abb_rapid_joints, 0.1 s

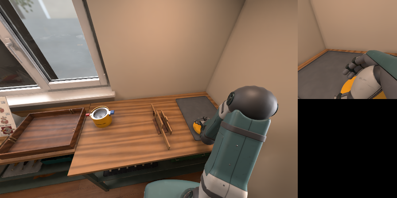R joints 22 32 138 -52 64, 552 -159 104, 74 28 -61, 38 -93 2, 44, tips 15 17 124, 24 76 125, 7 76 125. Torso joints 630. Base. Head 4 42. Camera 24 179 769, 74 5 -67, 7 -100 0
MoveAbsJ [22.0,32.2,137.8,-51.6,63.8], vmax, fine, tool0;
g_MoveTo 44.2;
Set_thumb [14.8,17.1,124.3];
Set_index [23.8,76.1,125.4];
Set_middle [6.6,76.5,125.2];
Set_torso [629.7];
Set_base [0.0,0.0,0.0];
Set_head [4.1,41.9];

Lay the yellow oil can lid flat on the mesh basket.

MoveAbsJ [27.6,35.5,136.4,-52.2,64.3], vmax, fine, tool0;
g_MoveTo 44.4;
Set_thumb [14.9,16.9,124.3];
Set_index [23.7,76.2,125.4];
